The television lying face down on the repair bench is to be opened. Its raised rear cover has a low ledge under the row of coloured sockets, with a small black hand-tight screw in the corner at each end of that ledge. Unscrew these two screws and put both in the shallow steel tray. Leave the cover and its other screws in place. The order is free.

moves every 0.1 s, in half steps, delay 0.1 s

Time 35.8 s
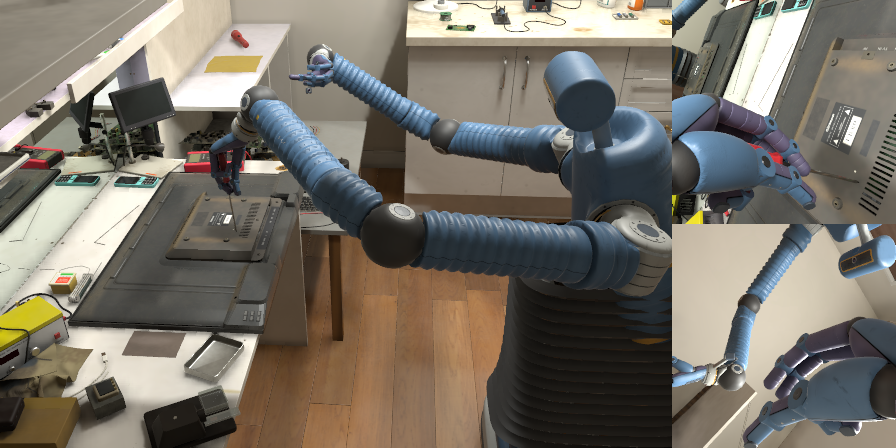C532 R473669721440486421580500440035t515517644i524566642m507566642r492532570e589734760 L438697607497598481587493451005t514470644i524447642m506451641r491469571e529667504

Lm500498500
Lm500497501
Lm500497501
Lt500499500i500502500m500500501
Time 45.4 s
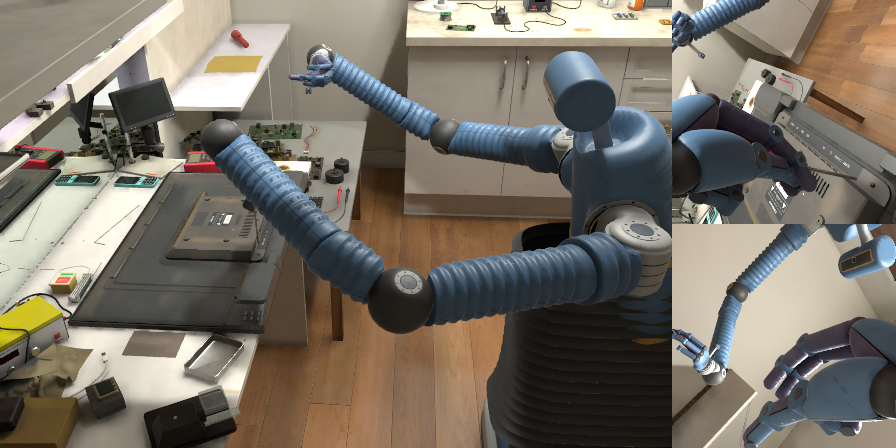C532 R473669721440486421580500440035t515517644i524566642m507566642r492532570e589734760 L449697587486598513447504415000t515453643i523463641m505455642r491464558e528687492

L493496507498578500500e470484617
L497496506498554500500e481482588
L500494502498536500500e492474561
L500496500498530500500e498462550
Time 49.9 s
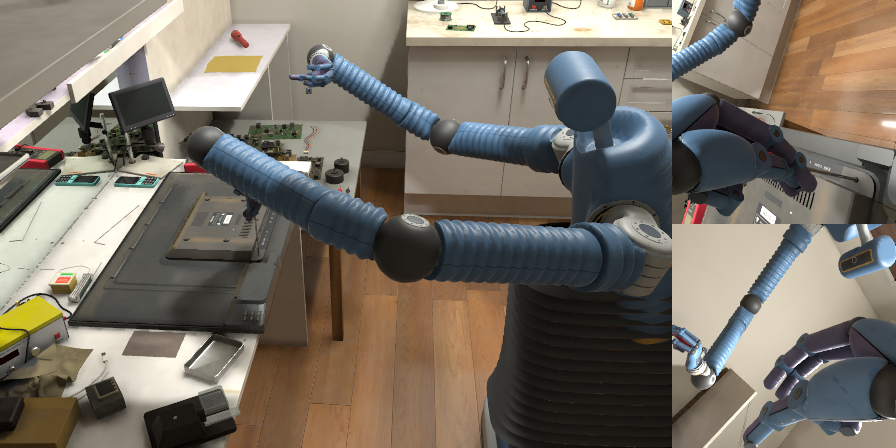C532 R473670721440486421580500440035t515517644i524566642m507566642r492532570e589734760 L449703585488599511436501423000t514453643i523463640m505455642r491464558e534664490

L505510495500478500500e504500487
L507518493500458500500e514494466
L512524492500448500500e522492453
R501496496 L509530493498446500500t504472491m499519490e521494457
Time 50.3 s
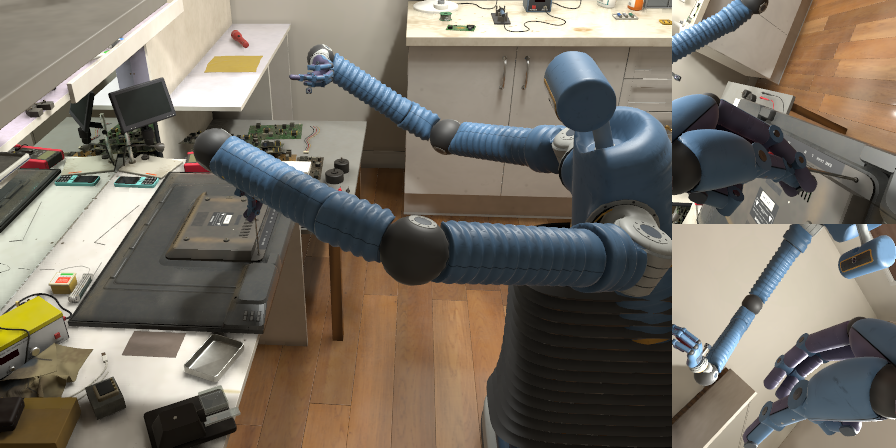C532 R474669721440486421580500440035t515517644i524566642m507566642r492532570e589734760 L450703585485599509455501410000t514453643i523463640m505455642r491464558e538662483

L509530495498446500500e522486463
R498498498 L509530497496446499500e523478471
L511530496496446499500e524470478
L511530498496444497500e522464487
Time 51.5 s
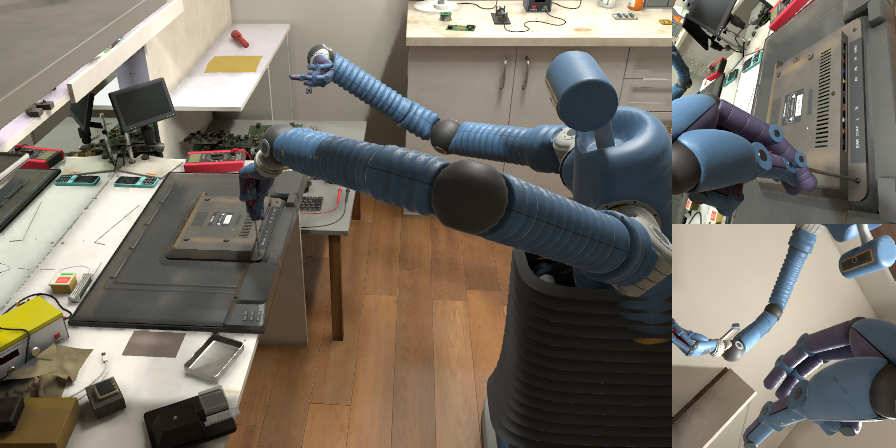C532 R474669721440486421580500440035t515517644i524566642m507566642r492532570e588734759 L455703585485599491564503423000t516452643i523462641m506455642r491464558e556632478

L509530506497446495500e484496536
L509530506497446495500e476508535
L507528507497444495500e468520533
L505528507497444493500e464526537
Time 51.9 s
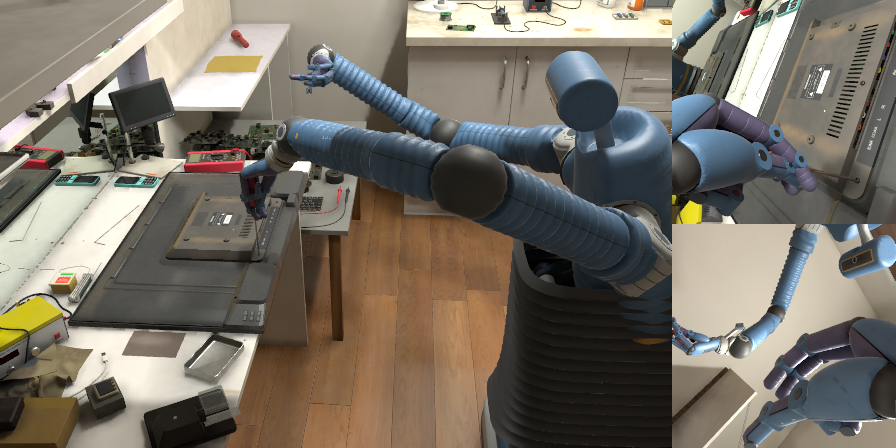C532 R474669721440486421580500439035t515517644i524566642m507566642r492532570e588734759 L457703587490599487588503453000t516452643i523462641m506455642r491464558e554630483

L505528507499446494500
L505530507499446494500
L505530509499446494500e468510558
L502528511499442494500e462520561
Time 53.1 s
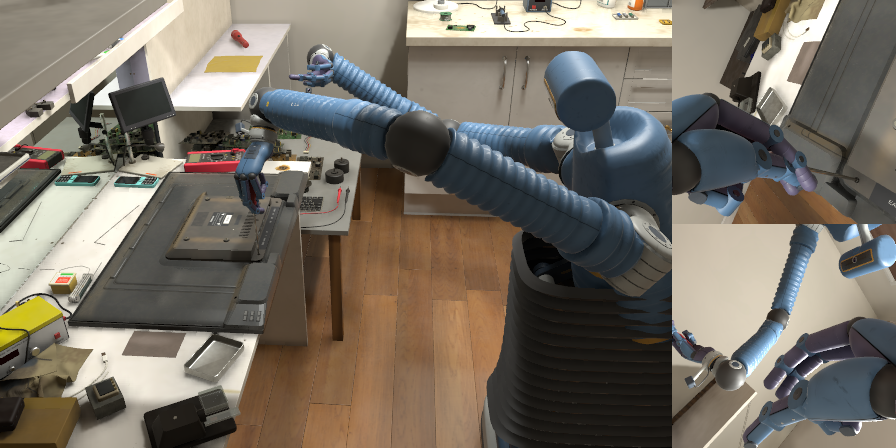C532 R473669721440486421580500440035t515517644i524566642m507566642r492532570e588734759 L454703594516599495529500596000t516452643i524462641m506454642r491464558e539635530

L486508500500406500500e482536596
L488508498500422500500e502510600
L494506499502454500500e504504572
L496506497504482503500
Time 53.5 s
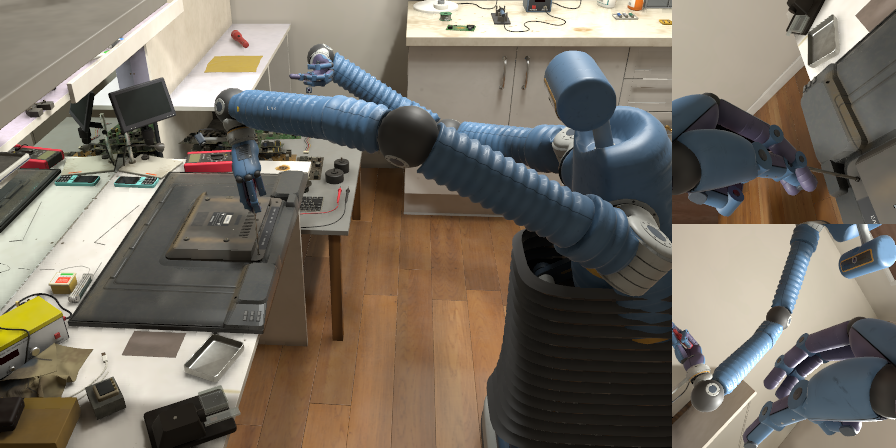C532 R474669721440486421580500439035t515517644i524566642m507566642r492532570e589734759 L451703595517598503476501597000t516452643i524462641m506454642r491464558e538637546

hold
hold
L502506500502500500500
hold
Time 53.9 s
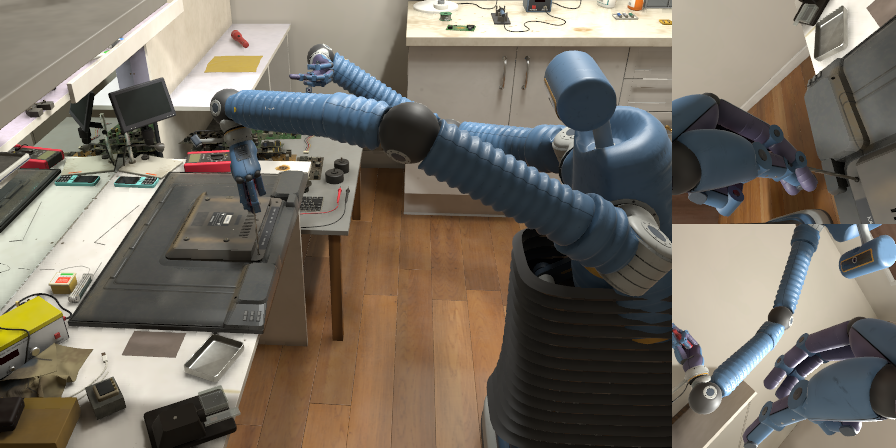C532 R474669721440486421580500440035t515517644i524566642m507566642r492532570e589734759 L451703594517598504474501597000t516452643i524462641m506454642r491464558e538636546

hold
L500500498
L500494498e499506518
L502486498e500502522
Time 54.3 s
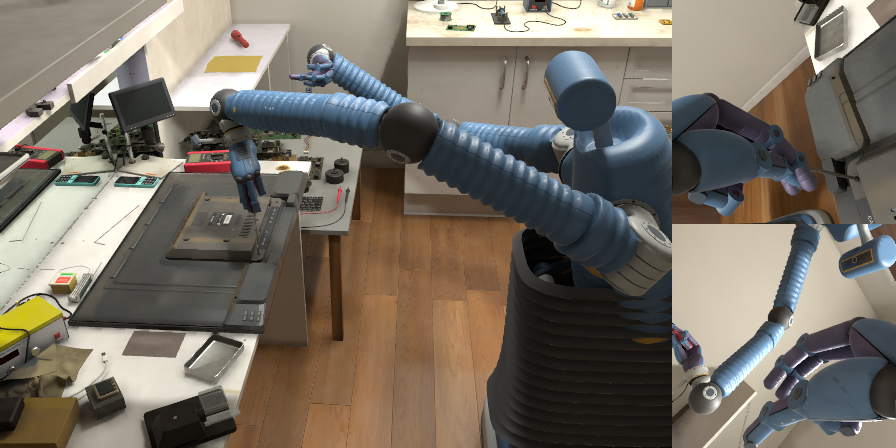C532 R473669721440486421580500440035t515517644i524566642m507566642r492532570e589734759 L451702594518598504474501597000t516452643i524462641m506454642r491464558e539636547

L504482499502506502500
L510488500502538502500e494504473
L516492501502574502500e499492443
L519494497502594502500e509476437
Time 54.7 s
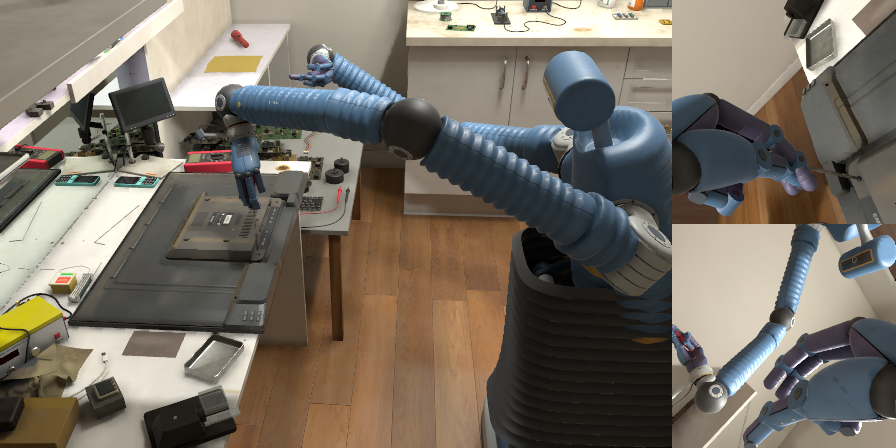C532 R473669721440486421580500440035t515517644i524566642m507566642r492532570e589734760 L452700594517599500500500600000t516452643i524462641m506454642r491464558e540633540

L521496495500600500500e512478427
L521496493500600500500e507492412
L518500491502598500500e508498406
L514500488502598500500e512498405
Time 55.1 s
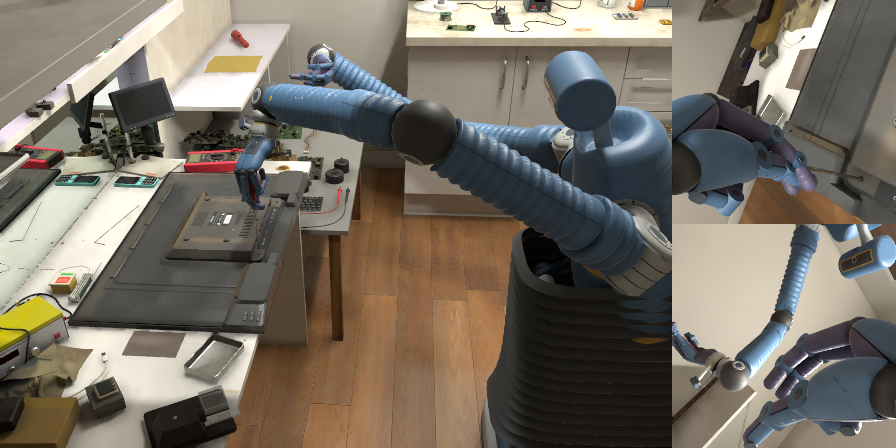C532 R474669721440486421580500439035t515517644i524566642m507566642r492532570e589734760 L456700593513599489566500575000t516452643i524462641m506454642r491464558e544627521

L515496484502598500500e514502401
L515496482502598500500e513514395
L510500479502598500500e508532392
L505498481502598500500e506546391
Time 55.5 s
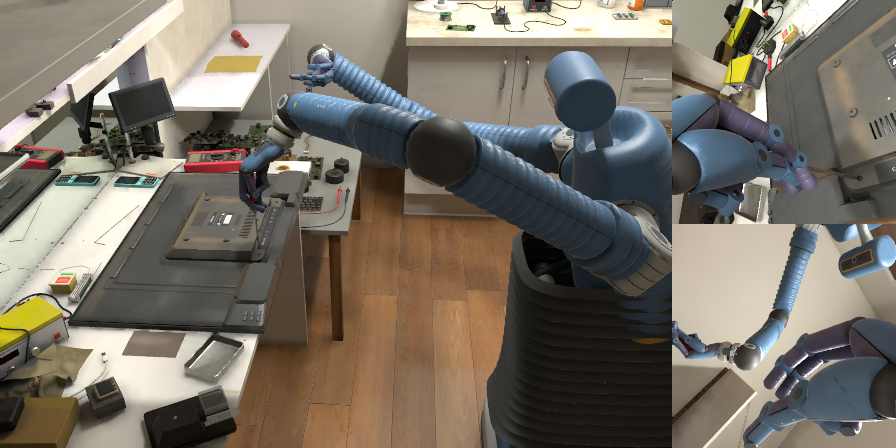C532 R474669721440486421580500440035t515517644i524566642m507566642r492532570e589734760 L458700590502598483599500514000t516452643i524462641m506454642r491464558e549628499

L502498478502596500500e501558397
L500500478502596498500e495572406
L495498479502594498500e491578419
L493500481504590499500e484584437
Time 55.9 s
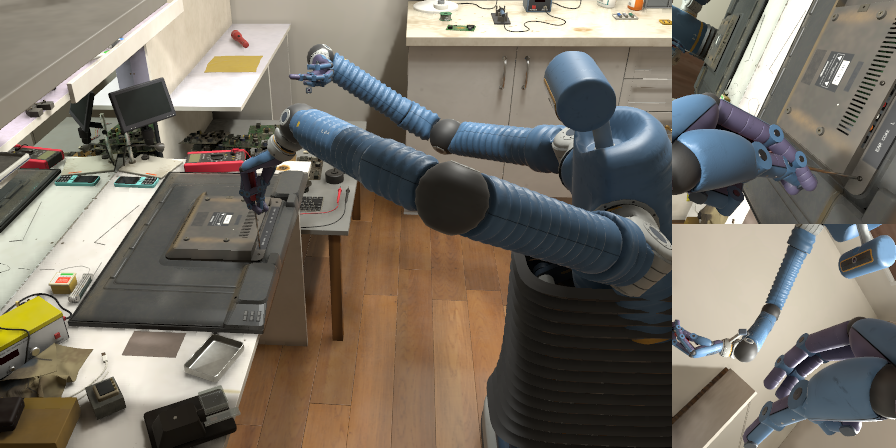C532 R473669721440486421580500439035t515517644i524566642m507566642r492532570e589734760 L457700586491598484585500447000t516452643i524462641m506454642r491464558e550640478

L490500484504584499500
L488498486502582498500
L486500488500582498500
L486500488501582496500e460586510
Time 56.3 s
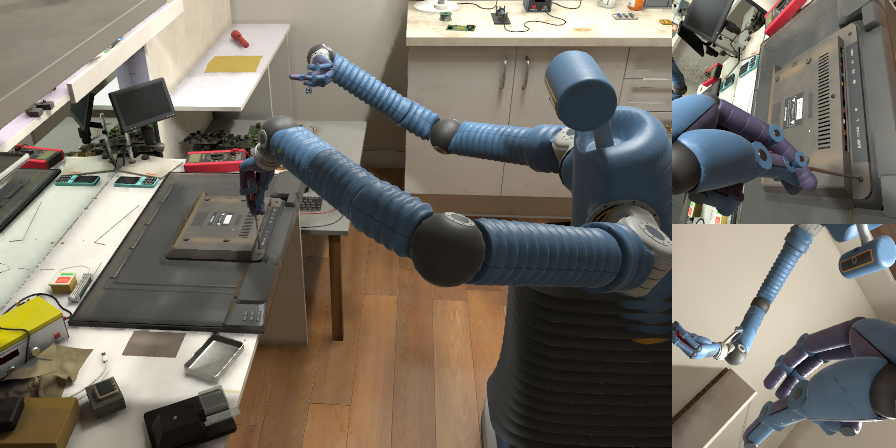C532 R473670721440486421580500439035t515517644i524566642m507566642r492532570e589734759 L454699584483598492540500408000t516452643i524462641m506454642r491464558e546657470

R502496498 L485500491503586496500e454576531
L485498495502592498500e449572550
L484498499500596498500e445562572
L484500501500598498500e442550596
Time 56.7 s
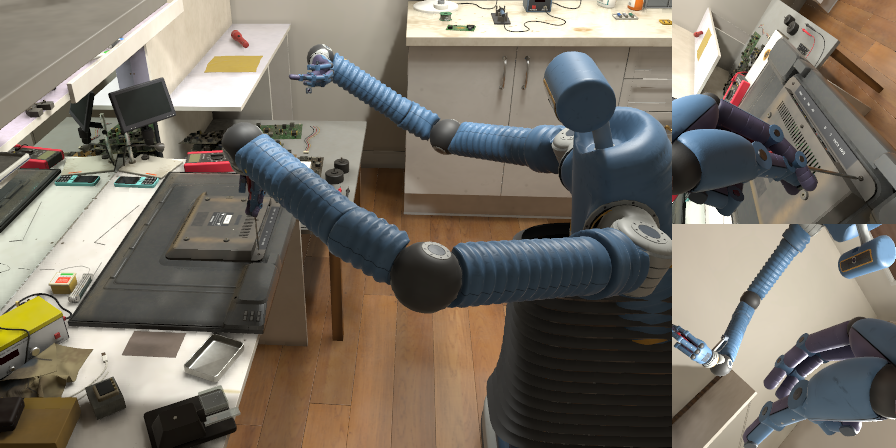C532 R473670721440486421580500439035t515517644i524566642m507566642r492532570e589734760 L451700584483598504477500403000t516452643i524462641m506454642r491464558e538670477

L485498506500600498500e442534616
L487498508498600498500e450520630
L488498510498600500500e456502641
L490502512498594500500e464498642
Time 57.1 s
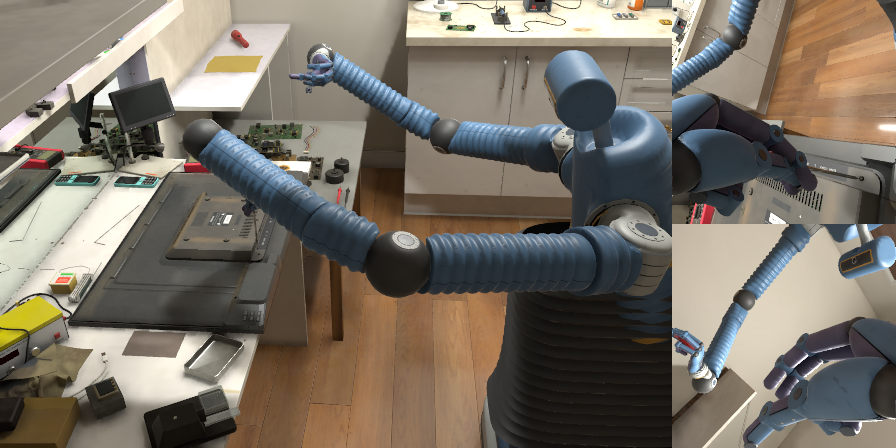C532 R474670721440486421580500440035t515517644i524566642m507566642r492532570e589734760 L448700586489598515419500442000t516452643i524462641m506454642r491464558e528674499

L495494507498560498500e481494600
hold
hold
R501496494 L502500498498500500500
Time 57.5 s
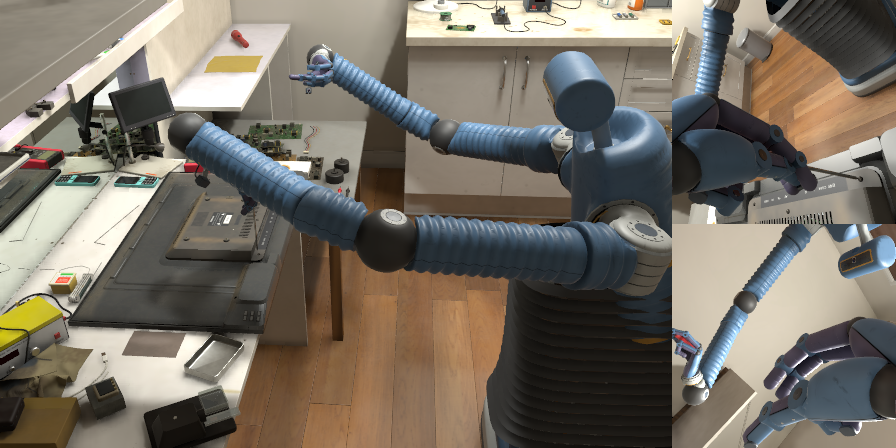C532 R474669721440486421580500440035t515517644i524566642m507566642r492532570e589734760 L447699587494598517406501465000t516452643i524462641m506454642r491464558e526672509

hold
R502498500 L502498500
hold
hold
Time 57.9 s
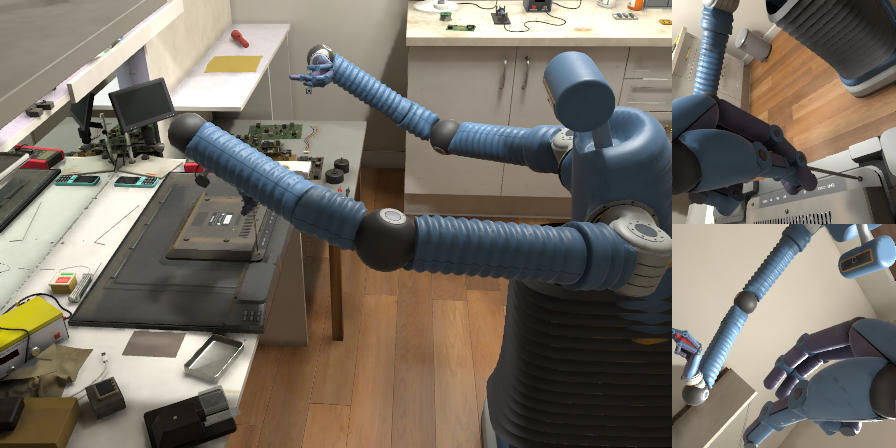C532 R473670721440486421580500439035t515517644i524566642m507566642r492532570e589734760 L447700587495599516406500465000t516452643i524462641m506454642r491464558e526672510

L504496499
L504498501
L504498503
L504498503
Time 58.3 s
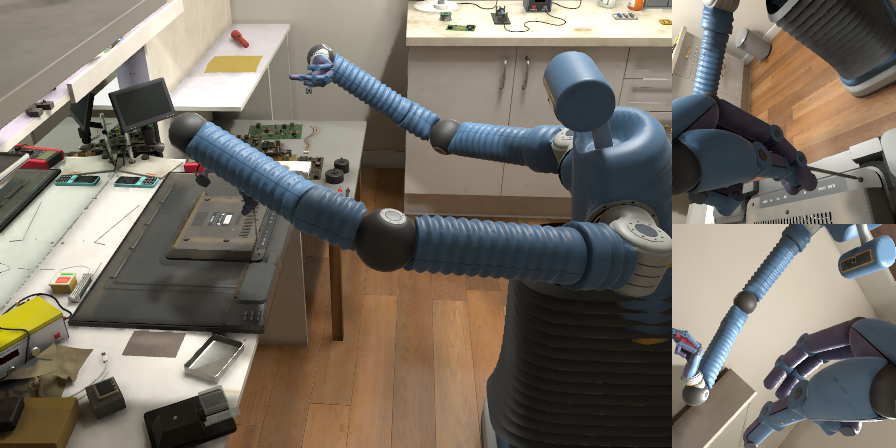C532 R473670721440486421580500440035t515517644i524566642m507566642r492532570e589734760 L447700588495599516406500465000t516452643i524462641m506454642r491464558e526673510

L504498501502500500500
hold
hold
hold
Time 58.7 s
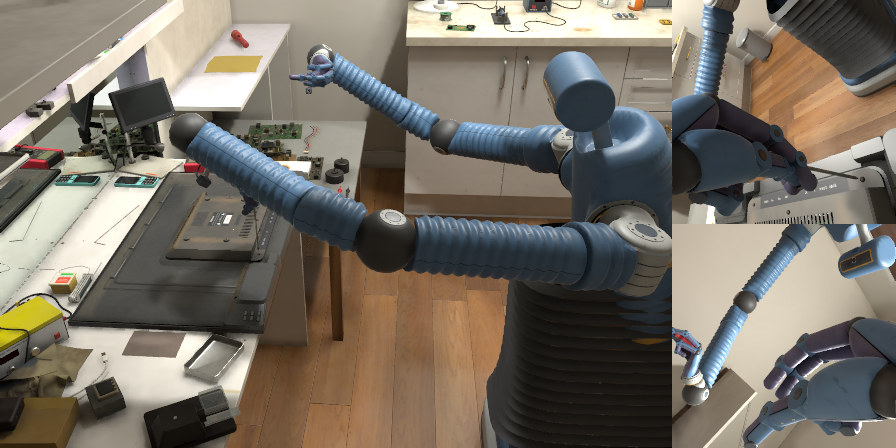C532 R473670721440486421580500440035t515517644i524566642m507566642r492532570e589734760 L447700588494598517406501465000t516452643i524462641m506454642r491464558e526673509

L501496496
hold
L501496496
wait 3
L503502496
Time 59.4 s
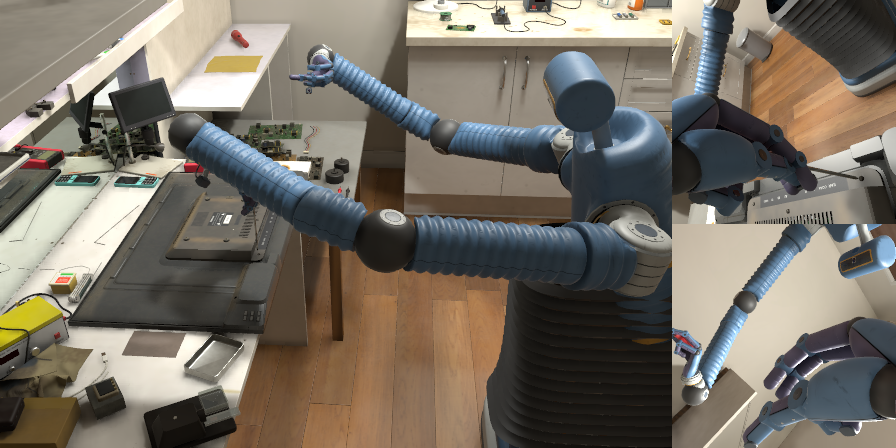C532 R473670721440486421580500440035t515517644i524566642m507566642r492532570e589734760 L447700588494598517406501465000t516452643i524462641m506454642r491464558e526673510

L503508496
L503510496
L502506498
L502502498
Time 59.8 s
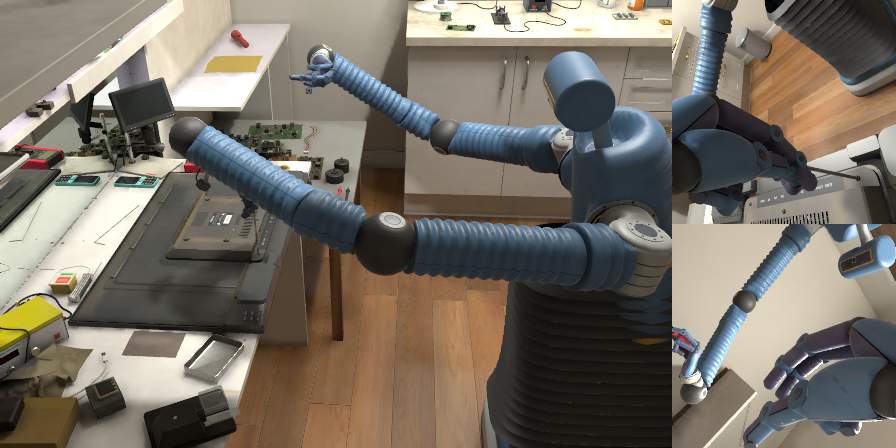C532 R473670721440486421580500439035t515517644i524566642m507566642r492532570e589734760 L447702588495598517406501465000t516452643i524462641m506454642r491464558e526674509

L502502498
L503502496500494500500
R501496496 L503502494500484500500
L505504493502472500500
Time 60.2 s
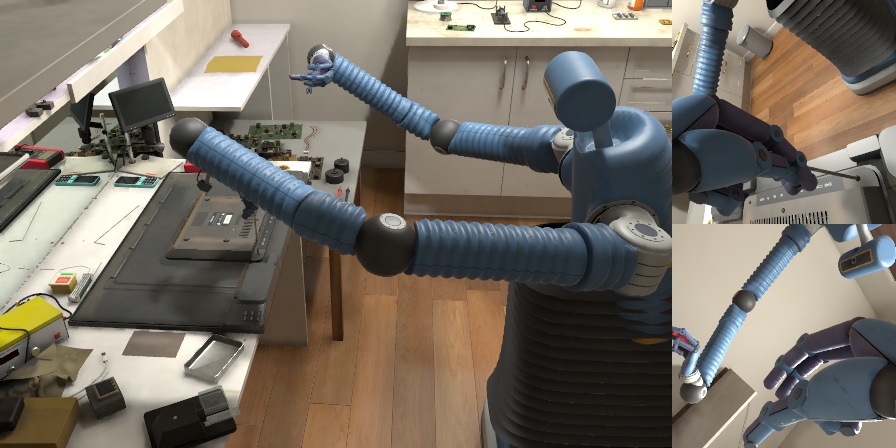C532 R473670721440486421580500440035t515517644i524566642m507566642r492532570e589734760 L447702587494598516408501461000t516452643i524462641m506454642r491464558e526675507

L506504491502466500500e506504464
L506504491500462500500
L508504491500460500500
L507504493500460500500
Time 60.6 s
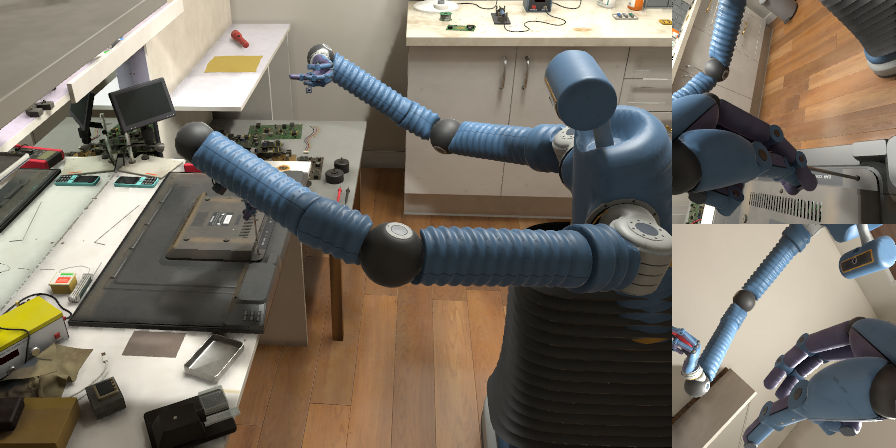C532 R474670721440486421580500439035t515517644i524566642m507566642r492532570e589733760 L448702586490598514421501438000t516452643i524462641m506454642r491464558e529674497

L507504493500462500500
L507506493500464500500e512502463
R502494498 L507506493502466500500
L505506495500478500500
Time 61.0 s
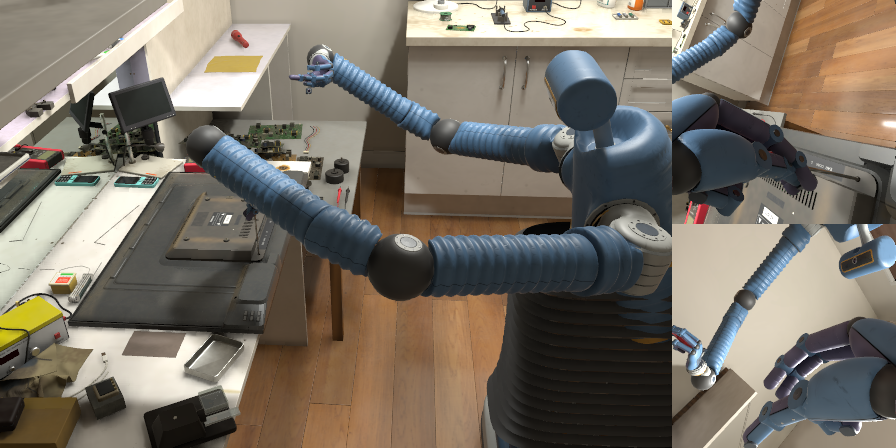C532 R473670721440486421580500440035t515517644i524566642m507566642r492532570e589734759 L449702585487598511440501420000t516452643i524462641m506454642r491464558e532674488

hold
hold
hold
hold
